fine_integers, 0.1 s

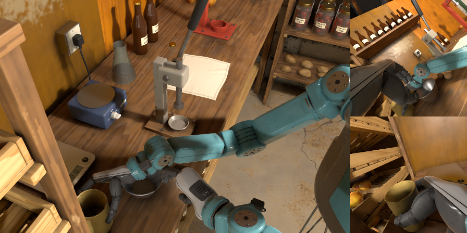R 737 -265 55, 59 65 -47, 74 -67 0, 72, tips 15 4 125, 21 90 125, 4 91 125. L 541 -203 151, 22 -55 -81, -30 75 -59, 37, tips 15 -21 124, 21 -73 125, 4 -73 125. Camera 703 201 826, -26 -65 -71, -93 36 1
73678,-26532,5520,-21801,-9718,-13131,7170,1546,400,12462,2118,9039,12549,392,9100,12516,54050,-20346,15052,-5498,28283,-9232,3707,1539,-2087,12404,2108,-7287,12534,419,-7301,12506

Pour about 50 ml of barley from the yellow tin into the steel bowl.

73678,-26543,6161,-21872,-9778,-13081,5670,1735,3834,12050,2035,6754,12446,415,7829,12426,54050,-20349,15046,-5499,28283,-9232,3747,1553,-2061,12406,2105,-7306,12537,421,-7354,12473
